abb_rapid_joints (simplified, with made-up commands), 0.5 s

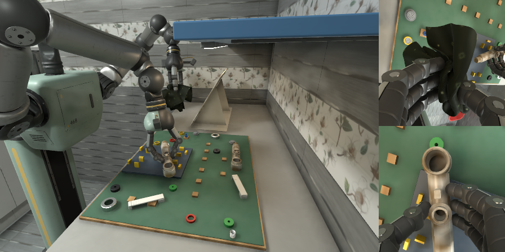R joints 137 19 -121 110 -72 25 -29, 519 -132 74, 18 -17 -97, -92 -39 -11, 21, tips 0 -22 145, 23 13 146, 0 17 147, -23 18 147. L joints 146 49 -112 110 -69 45 -95, 479 163 223, 14 -40 -91, 19 -89 42, 7, tips 0 16 145, 23 -6 146, 0 -8 147, -23 -7 147. Torso joints 551. Base. Camera 711 -665 397, -19 91 -37, 98 20 -2
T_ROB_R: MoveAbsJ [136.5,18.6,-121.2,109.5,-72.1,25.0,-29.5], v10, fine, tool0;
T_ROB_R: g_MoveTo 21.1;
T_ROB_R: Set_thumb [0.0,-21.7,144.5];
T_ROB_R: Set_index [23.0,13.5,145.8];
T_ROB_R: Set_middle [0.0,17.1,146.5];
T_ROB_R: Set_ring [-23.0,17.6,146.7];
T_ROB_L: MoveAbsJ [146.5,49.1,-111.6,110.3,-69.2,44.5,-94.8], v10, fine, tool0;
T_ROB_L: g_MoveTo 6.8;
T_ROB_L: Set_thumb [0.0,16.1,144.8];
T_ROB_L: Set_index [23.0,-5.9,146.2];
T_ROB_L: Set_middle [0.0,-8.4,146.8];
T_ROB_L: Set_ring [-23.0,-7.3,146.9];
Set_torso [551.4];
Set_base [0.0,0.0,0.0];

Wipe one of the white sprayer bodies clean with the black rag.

T_ROB_R: MoveAbsJ [136.2,9.4,-120.0,113.1,-71.6,27.9,2.2], v150, fine, tool0;
T_ROB_R: g_MoveTo 6.2;
T_ROB_R: Set_thumb [0.0,-10.9,141.2];
T_ROB_R: Set_index [23.0,10.3,144.9];
T_ROB_R: Set_middle [0.0,9.5,144.2];
T_ROB_R: Set_ring [-23.0,9.8,144.4];
T_ROB_L: MoveAbsJ [125.6,43.7,-98.9,113.8,-48.6,35.1,-55.4], v400, fine, tool0;
T_ROB_L: g_MoveTo 0.3;
T_ROB_L: Set_thumb [0.0,14.7,144.5];
T_ROB_L: Set_index [23.0,-5.7,146.2];
T_ROB_L: Set_middle [0.0,-5.8,145.9];
T_ROB_L: Set_ring [-23.0,-6.7,146.8];
Set_base [-0.1,0.1,0.0];
